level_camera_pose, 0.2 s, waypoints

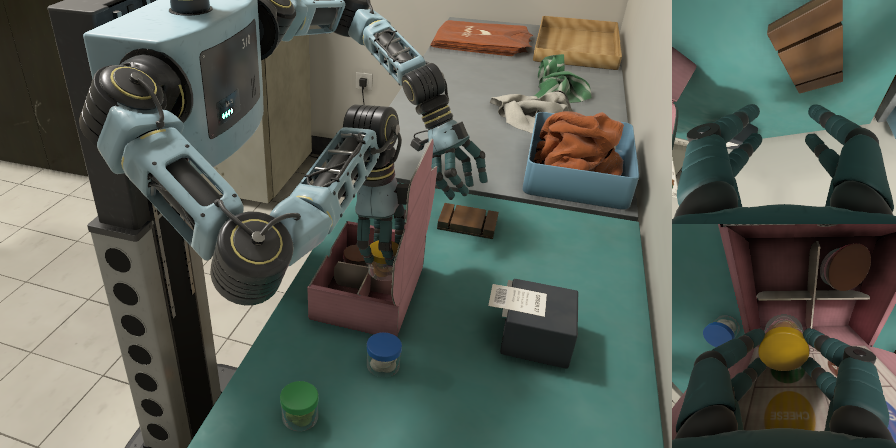R 82 626 873, 13 99 -5, 32 0 95, 38, tips 19 -27 131, 19 27 131, -19 28 131, -19 -28 131. L 266 645 1123, 42 82 -40, 69 0 72, 50, tips 19 33 131, 19 -33 131, -19 -33 131, -19 33 131. Base. Camera 767, 0 55 83, 100 0 0
R521657468513599495532500595038t500500500i500500500m500500500r500500500 L567661531542582460569500572050t500500500i500500500m500500500r500500500 B500500500

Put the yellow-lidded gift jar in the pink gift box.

R521663469513599496532500595023t500508499i500486496m500484496r500515496 L567661531541582460569500572050
